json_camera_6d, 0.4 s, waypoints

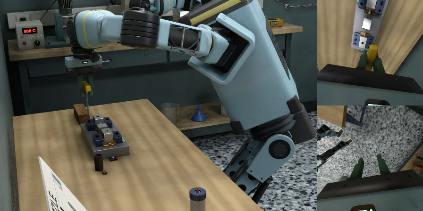R -74 -235 2024, 4 94 33, -79 -17 58, 39. L -238 -43 1494, 3 95 32, -93 15 -33, 18. Base. Camera 587, -4 -95 -32
{"right": {"position": [-0.074, -0.235, 2.024], "rotation": [-0.606, 0.280, -0.745, -0.795, -0.169, 0.583], "gripper": 0.039}, "left": {"position": [-0.238, -0.043, 1.494], "rotation": [0.359, 0.292, -0.887, -0.933, 0.146, -0.329], "gripper": 0.018}, "base": [0.000, 0.000, 0.000]}

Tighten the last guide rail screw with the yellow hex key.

{"right": {"position": [-0.074, -0.235, 2.025], "rotation": [-0.606, 0.280, -0.745, -0.794, -0.170, 0.583], "gripper": 0.039}, "left": {"position": [-0.238, -0.037, 1.496], "rotation": [0.334, 0.296, -0.895, -0.942, 0.139, -0.305], "gripper": 0.013}, "base": [0.000, 0.000, 0.000]}
